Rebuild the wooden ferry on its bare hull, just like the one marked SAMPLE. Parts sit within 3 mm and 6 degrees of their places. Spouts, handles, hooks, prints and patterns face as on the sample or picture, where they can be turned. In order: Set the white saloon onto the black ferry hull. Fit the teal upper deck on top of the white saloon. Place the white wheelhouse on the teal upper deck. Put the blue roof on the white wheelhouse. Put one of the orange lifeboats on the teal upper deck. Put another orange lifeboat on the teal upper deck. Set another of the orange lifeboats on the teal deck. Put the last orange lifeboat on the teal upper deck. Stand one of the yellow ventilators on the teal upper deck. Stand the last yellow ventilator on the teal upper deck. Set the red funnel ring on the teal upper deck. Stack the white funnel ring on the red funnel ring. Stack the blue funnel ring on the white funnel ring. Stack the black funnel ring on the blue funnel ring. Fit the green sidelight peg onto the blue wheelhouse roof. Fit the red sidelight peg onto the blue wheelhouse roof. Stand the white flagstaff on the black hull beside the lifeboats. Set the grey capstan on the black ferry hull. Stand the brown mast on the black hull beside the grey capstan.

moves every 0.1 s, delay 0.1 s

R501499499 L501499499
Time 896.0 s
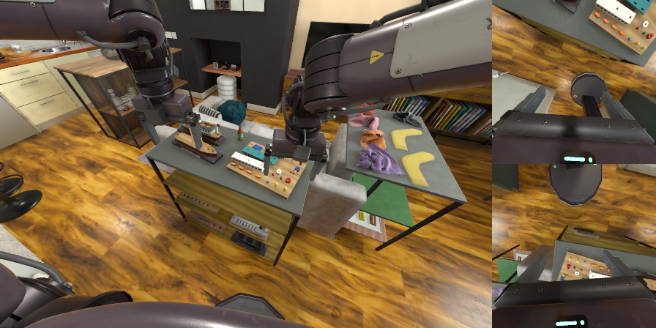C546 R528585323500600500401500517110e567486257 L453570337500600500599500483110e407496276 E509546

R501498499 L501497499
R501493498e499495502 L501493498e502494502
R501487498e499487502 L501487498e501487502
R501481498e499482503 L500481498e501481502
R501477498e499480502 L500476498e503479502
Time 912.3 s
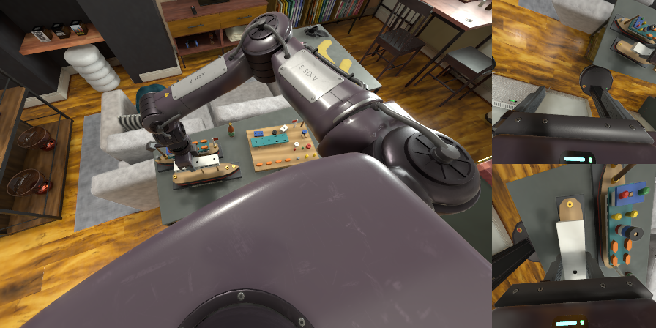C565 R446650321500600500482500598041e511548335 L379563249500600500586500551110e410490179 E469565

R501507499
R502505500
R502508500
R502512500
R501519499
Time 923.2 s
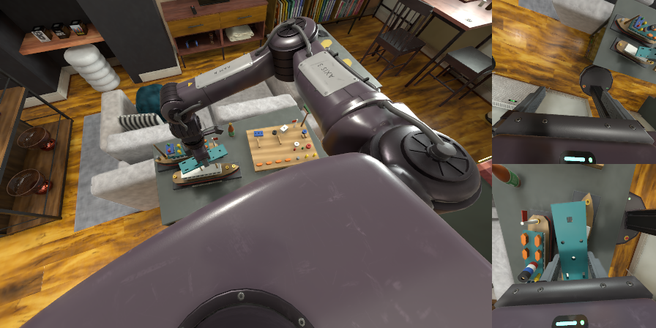C565 R455648324500600500536501407050e521553338 L379563249500600500586500551110e410490179 E469565

R490503493500514501500e486497495
R495502496500508501500
R499502498
R501502499500501500500
hold
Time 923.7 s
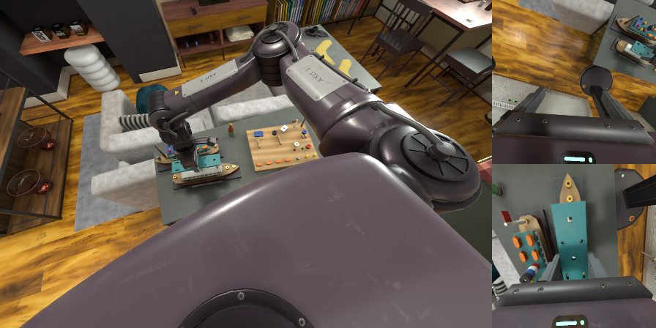C565 R450650321500600501519501402050e517553337 L379564249500600500586500551110e410490179 E469565

hold
hold
hold
hold
R503499501
hold
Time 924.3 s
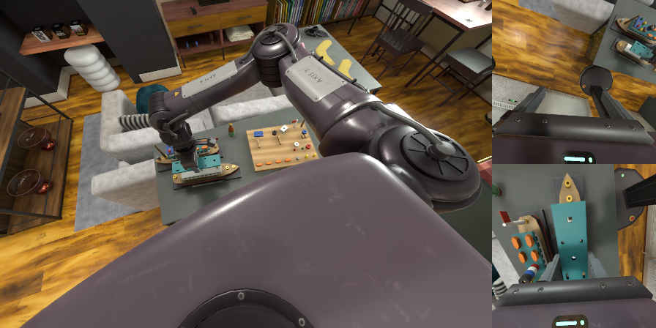C565 R450650321500600501518501402050e517553337 L379564249500600500586500551110e410490179 E469565

hold
hold
R501501499
R501502498499500500500
R501503499
R501503500
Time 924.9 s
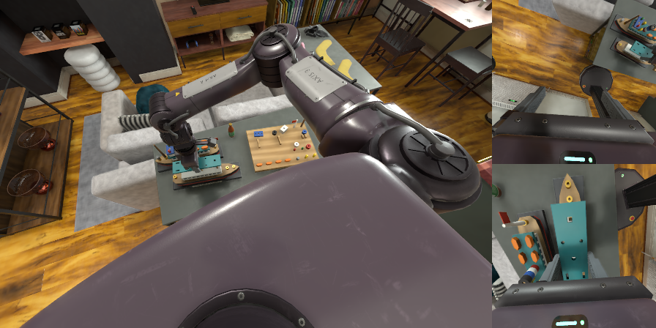C565 R450651321500600500518500402050e517554337 L379564249500600500586500551110e410490179 E469565

R502505500
R502507499
R501509499
R501510499
R502508500
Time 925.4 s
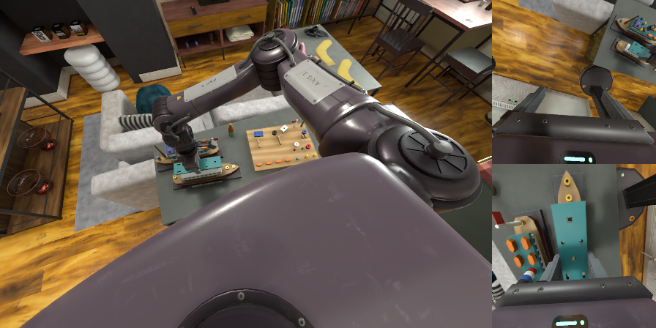C565 R450655321500600500518500402050e516555336 L379564249500600500586500551110e410490179 E469565

R502505500
R501505500
R501507499
R501511499
R502513499
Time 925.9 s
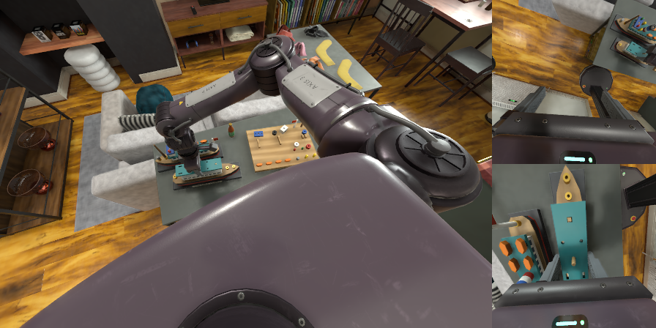C565 R450659321500600500518500402050e516558336 L379564249500600500586500551110e410490179 E469565

R502513499
R501512499
R501509499
R502505500
R502503500
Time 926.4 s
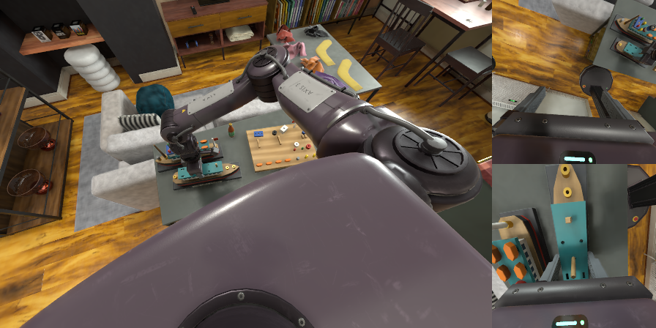C565 R450666321500600500518500402050e515562334 L379564249500600500586500551110e410490179 E469565

hold
hold
hold
R501500499500500500510
R501500499500500500506
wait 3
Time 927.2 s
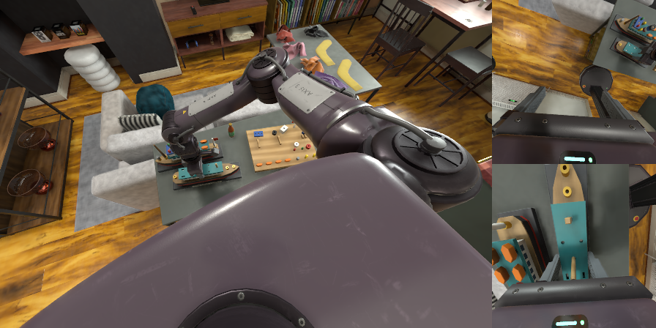C565 R450667321500600500518500402050e514562334 L379564249500600500586500551110e410490179 E469565

hold
hold
hold
R502492500
R502484500
R501476500
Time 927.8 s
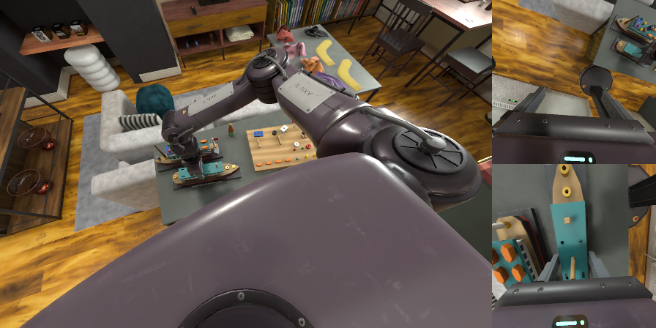C565 R450665321500600500518500402056e515561335 L379564249500600500586500551110e410490179 E469565

R502470500500500500495e502483504
R505467502500499500500e507479506
R509468505
R517472510500497500500
R525477515500496500495
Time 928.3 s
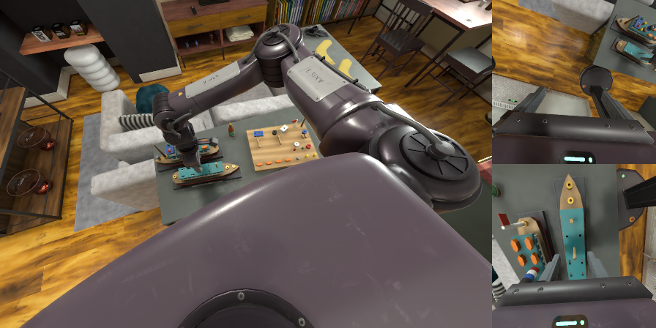C565 R452650323500600500519500402051e519552338 L379563249500600500586500551110e411490179 E469565

R534485520500495500500
R541491525500493500495
R547497529500492500500e544491508
R550503531500492500497e546494503
R551509532500492500500e545497500
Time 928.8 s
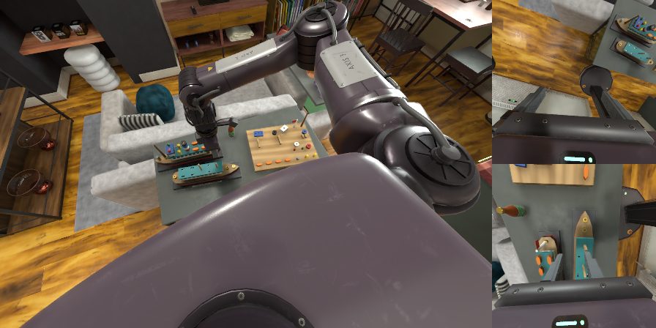C565 R471643334499600500530500405041e539547342 L379564249500600500586500551110e410490179 E469565

R551514532500491499500e542500499
R551517533500491499500e538503496
R551519533500492500500e536503494
R551519532500492500500e532504492
R551519532501491500500e528503492
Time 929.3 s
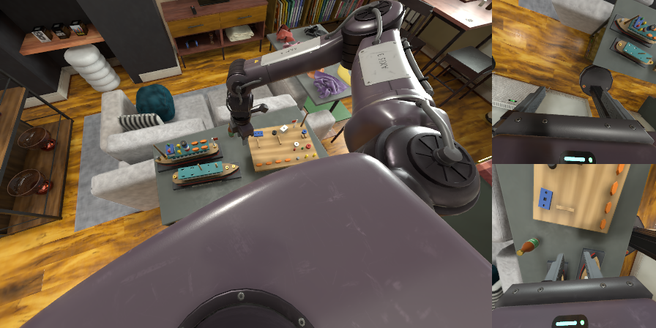C565 R498651352500600499545500411038e563546340 L378563249500600500586500551110e410490179 E469565

R551520532501491500500
R551519532500491500500
R551519531500491500500
R549519531501492500500
R547518529501492500500
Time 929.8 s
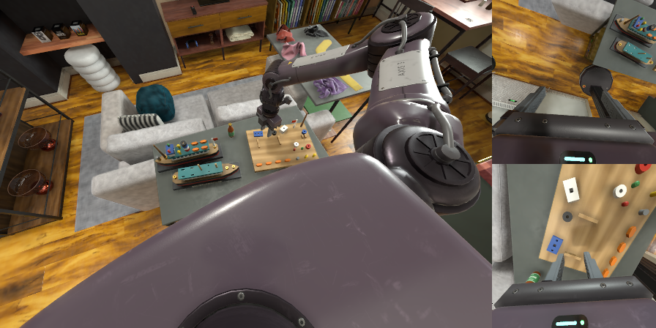C565 R529663372500600500561500420038e577550335 L378564249500600500586500551110e409490179 E469565

R542516527501492500500
R535514521500494499500
R526511516500496500500
R517509511501497500500
R511507506501498500500
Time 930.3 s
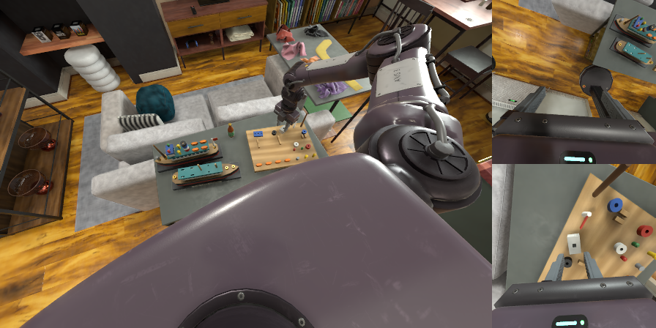C565 R547671384500600499569500427038e577553335 L378564249500600500586500551110e409490179 E469565

R505503501
R501500500
hold
hold
hold
hold
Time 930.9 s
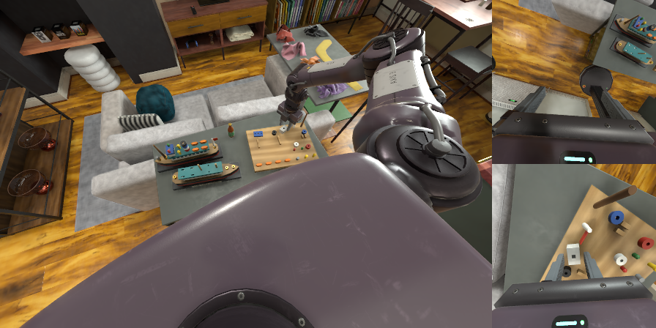C565 R550673386500600500570500429038e577554335 L378564249500600500586500551110e409490179 E469565

R499499498
R498499497
hold
hold
hold
R500503499
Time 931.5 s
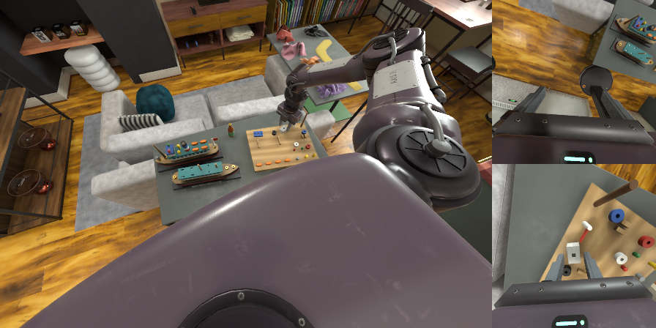C565 R550673385500600500570500429038e577554335 L378564249500600500586500551110e409490179 E469565

R500506500500499500500
R500509499
R501510499
R500509499e495511501
R500506499e497510500
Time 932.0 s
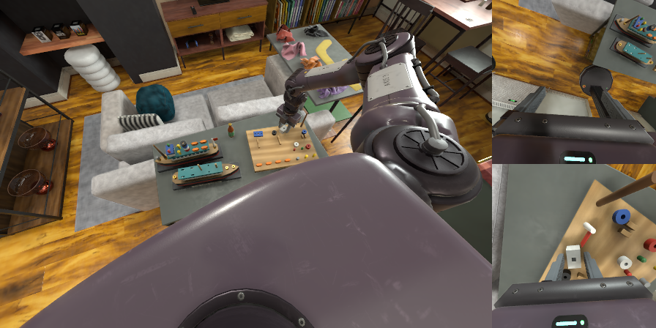C565 R550678385500600500571500429038e575557335 L378564249500600500586500551110e409490179 E469565

Re498505500
R500500499
hold
R500499499500500500462
hold
hold
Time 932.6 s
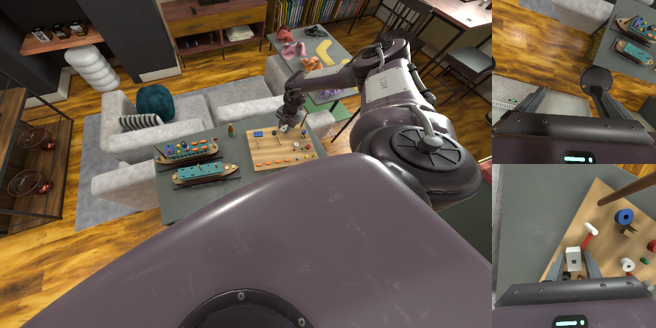C565 R550680385500600500571500429038e574559335 L378564249500600500586500551110e409490179 E469565

hold
hold
hold
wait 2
R500495499500500500506
R499490498
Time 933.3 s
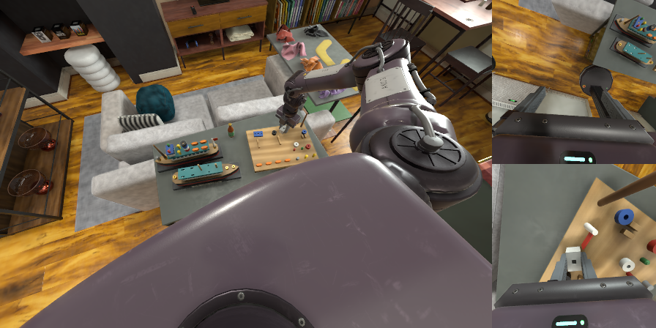C565 R550679385500600500571500429024e574559335 L378564249500600500586500551110e409490179 E469565

R496487496500499500500
R493486493500498500500
R486485488500495500500
R478485483500492500506
R470485477500490500500
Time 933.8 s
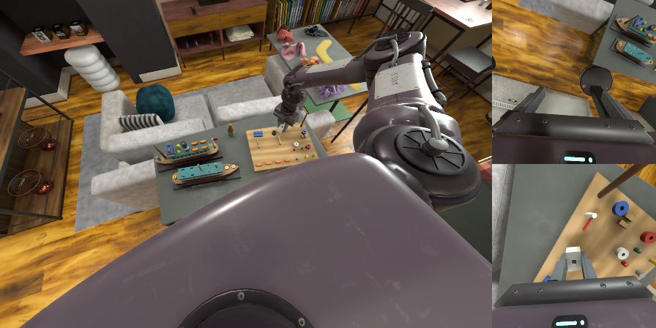C565 R543672381500600500576500435025e578555334 L378564249500600500586500551110e409490179 E469565

R464486472500488500500
R459486467500486500500
R454485465500485500500
R453485464500484500500e481495509
R454486464500484500500e477495510
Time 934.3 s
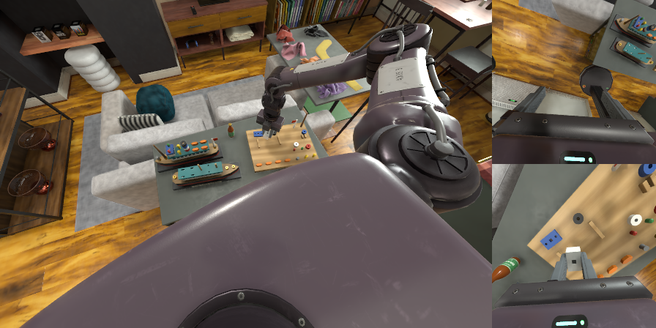C565 R523665366500600500589500454025e577552335 L378564249500600500586500551110e409490179 E469565

R454486465500484500500e474496510
R455486464500484500500e470498510
R454485464500484500500e465496510
R454486464500485500500
R454486465500484500500
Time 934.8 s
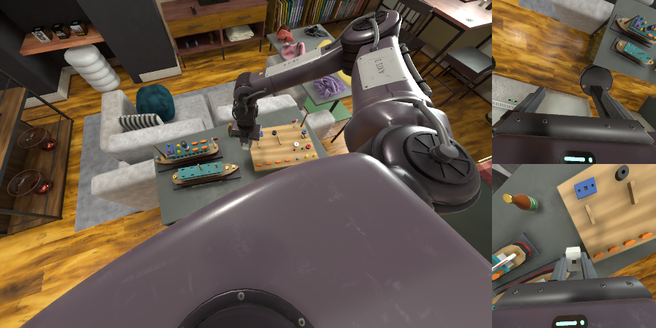C565 R497657347500600501599500484025e562550340 L378564249500600500586500551110e410490179 E469565

R455486465500484500500
R458487467500485500500
R462490470499487500500e457498499
R469494475499490500500e463496498
R476498480500492501500e472500497 Le499501503
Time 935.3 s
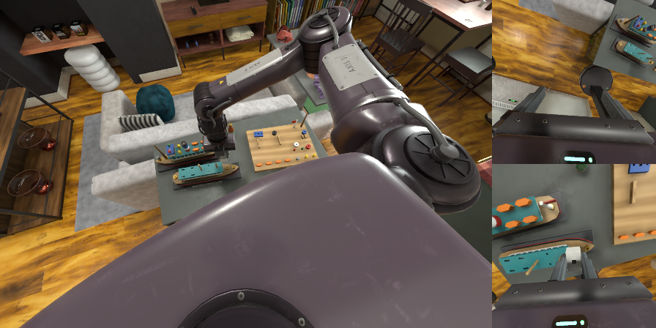C565 R474651329501600500599499511025e540549343 L379564249500600500586500551110e410490179 E469565

R485501487500494501500
R492502493500496501500
R498505497
R500504500
hold
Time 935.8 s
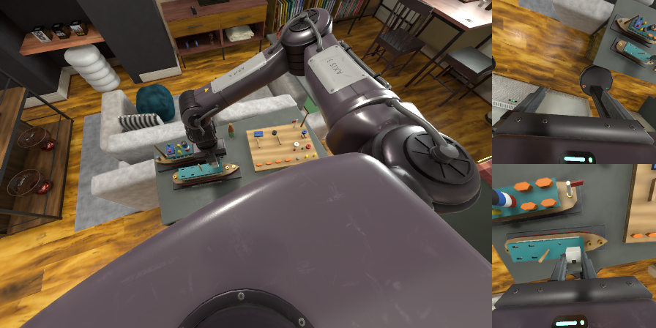C565 R467652325500600500598500519025e531550341 L379564249500600500586500551110e410490179 E469565

hold
hold
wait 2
R503499500
hold
hold
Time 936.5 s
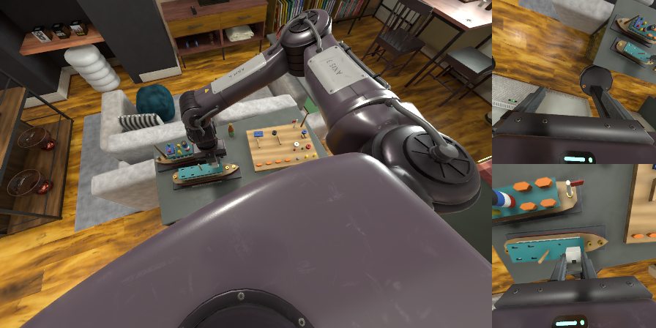C565 R467653325500600500598500519025e531550341 L379564249500600500586500551110e410490179 E469565

R502500500
hold
hold
R502501500
R502502500
R502502500
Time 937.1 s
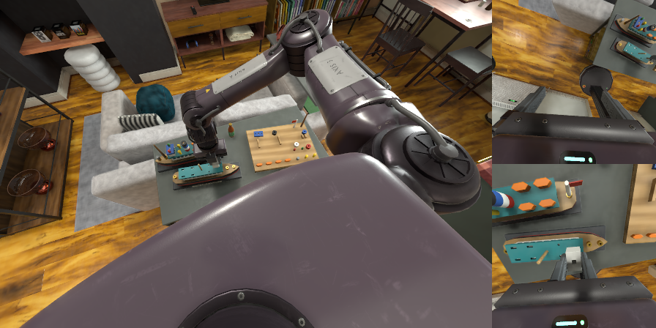C565 R468653325500600500598500519025e532550342 L379564249500600500586500551110e410490179 E469565

R501503499
R501506499
R502509499
R502513500
R501515500
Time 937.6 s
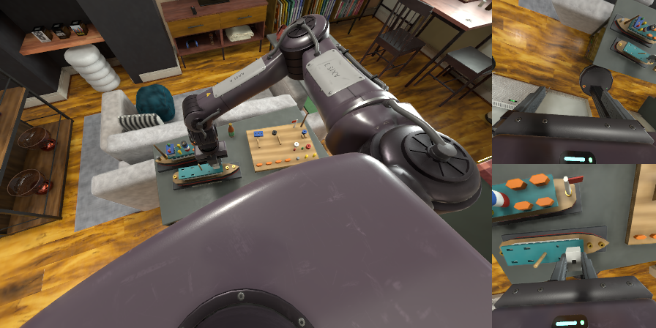C565 R468657325500600500598500519025e531552341 L379564249500600500586500551110e410490179 E469565

R501512500
R502508499
R502504500
R501502500
hold
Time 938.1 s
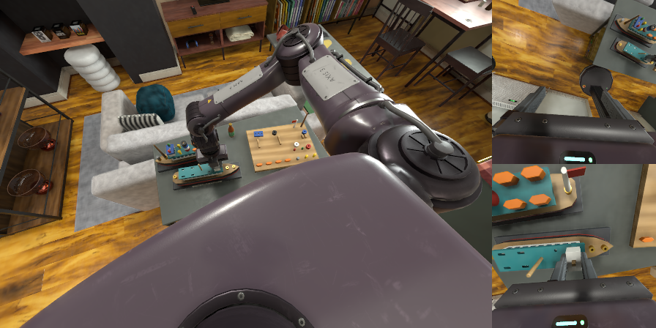C565 R468662325500600500598500519025e530555341 L379564249500600500586500551110e410490179 E469565

hold
hold
R502501499500500500510
R502501499500500500507
hold
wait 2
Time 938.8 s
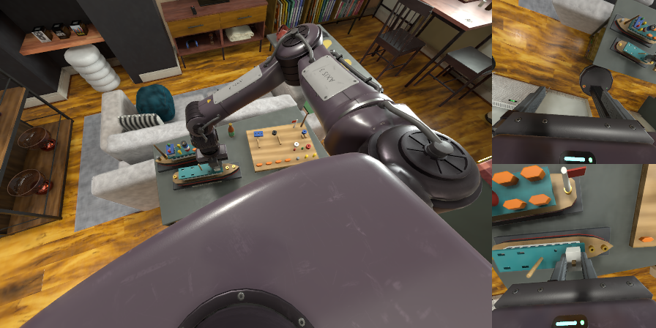C565 R468662325500600500598500519026e530555341 L379564249500600500586500551110e410490179 E469565

R501499500
hold
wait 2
R501492499500500500528
R502485500
R504481503
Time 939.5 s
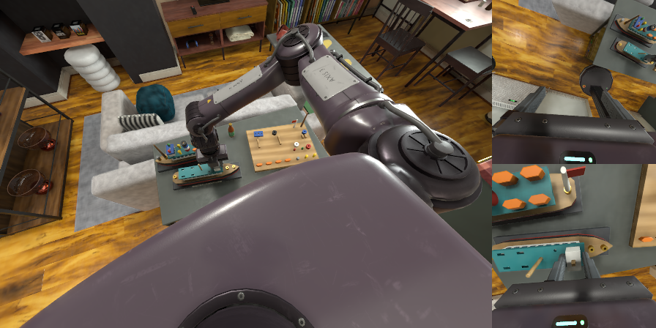C565 R468660325500600500598500519032e530554341 L379564249500600500586500551110e410490179 E469565

R507479507
R512481512500501500500
R519486519
R525496526500502500500e523492503
R530504533500503500500
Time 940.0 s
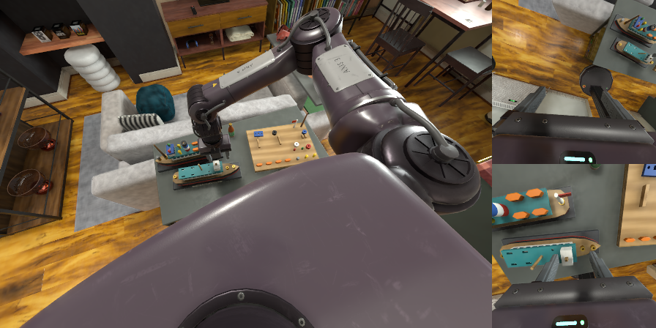C565 R474651332500600500598500518060e540548343 L379564249500600500586500551110e410490179 E469565

R534510537500503500500
R537515540500503500500
R538519541500503500500
R538521542500503500500
R537522541500503500500e515504497
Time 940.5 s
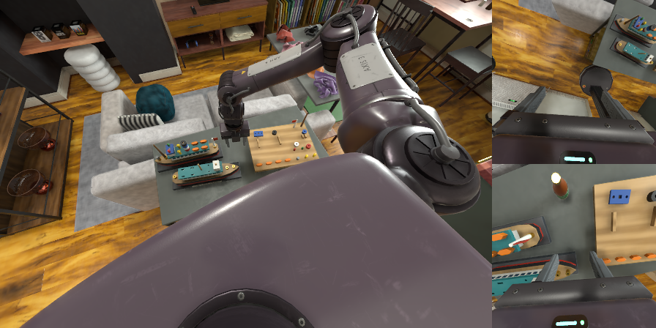C565 R493659353501600500599499512060e555550342 L378563249500600500586500551110e410490179 E469565

R537522540501503500500
R534521538501503500500
R531521534
R526519528500502500500
R520516521
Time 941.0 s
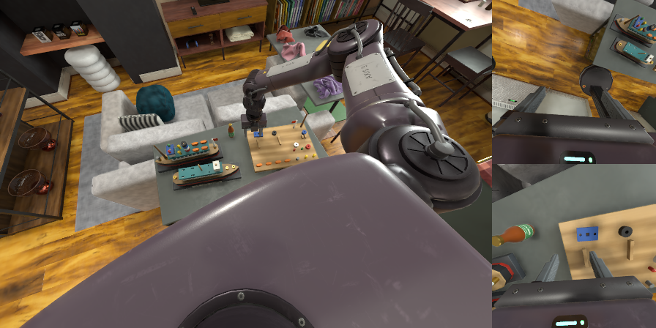C565 R510671373501600500600499507060e559554341 L379564249500600500586500551110e409490179 E469565

R513512514501501501500
R508508508
R503503503
hold
hold
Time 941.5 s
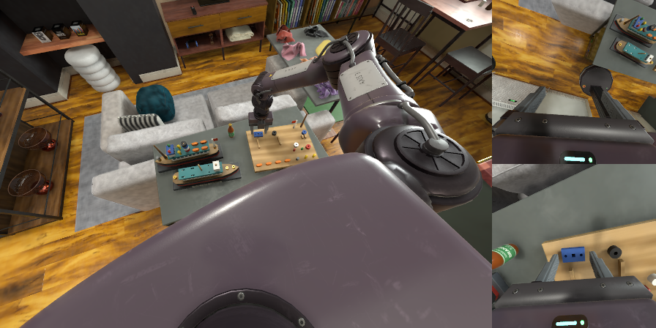C565 R516677380500600500600500506060e558558340 L379564249500600500586500551110e409490178 E469565

hold
R501499499
hold
R500501499500501500500
R500504498
R500506498
R500507499
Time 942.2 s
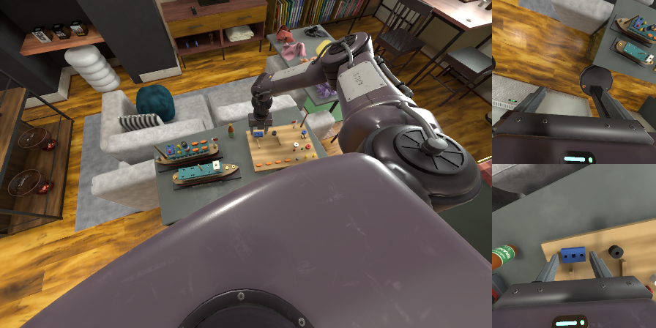C565 R516679380500600500600500505060e557559340 L379564249500600500586500551110e409490178 E469565

R500506499
R500504499
R501501500500500500500
hold
R501499499
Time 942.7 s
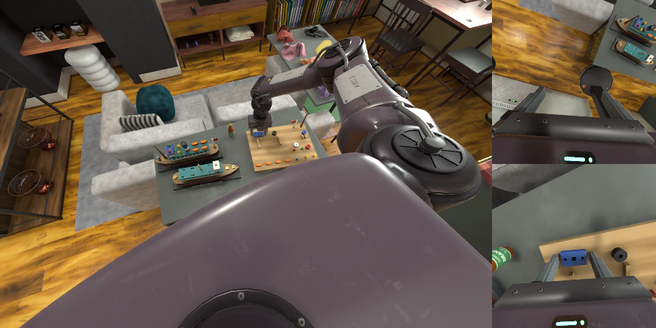C565 R516681380500600500600500505060e556561340 L379564249500600500586500551110e409490178 E469565

R500499499500500500460
R500499499500500500460
R500499499500500500460
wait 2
R501499499500500500460
R501499499500500500490
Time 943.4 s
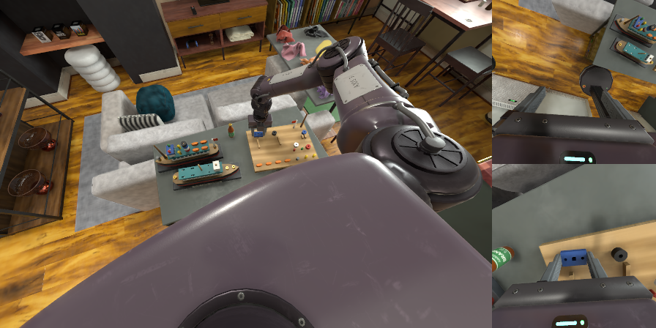C565 R516681380500600500600500505048e556561340 L379564249500600500586500551110e409490178 E469565

R501499499500500500490
R501499499500500500490
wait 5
R500499499
R499499498
hold
hold
hold
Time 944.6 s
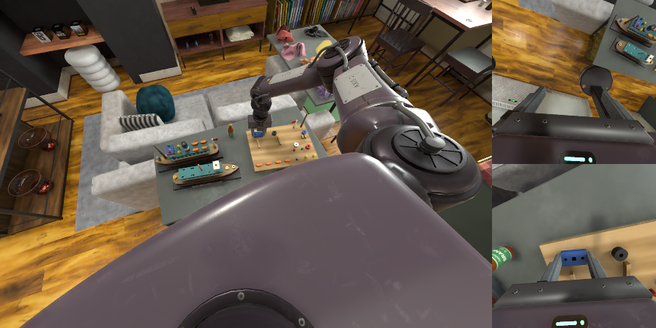C565 R516681379500600500600500505048e556561340 L379564249500600500586500551110e409490178 E469565

R501495499500500500506
R500490499
R498487497500502500500
R495485492500505500500
R489482486500510500500
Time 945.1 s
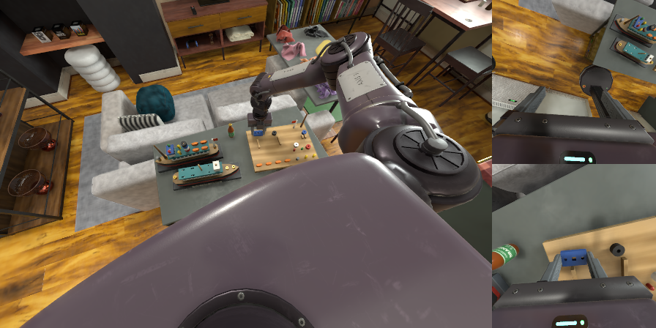C565 R515677379500600500600500503048e557559340 L379564249500600500586500551110e409490178 E469565

R484481480500515500500
R478480472500520500500e501492501
R472480466500524500506
R468480461500527499500
R465481458500530500500
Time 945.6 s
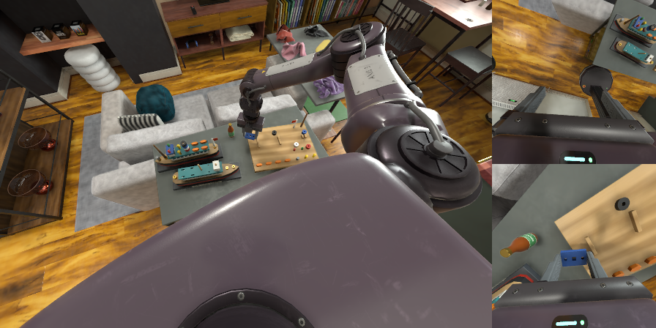C565 R503666365500600500594500467048e560554341 L378564249500600500586500551110e409490179 E469565

R464481457500531500500
R464481457499532500500e478502503
R465482458499532500500
R465483458500531500500
R467486460500529500500
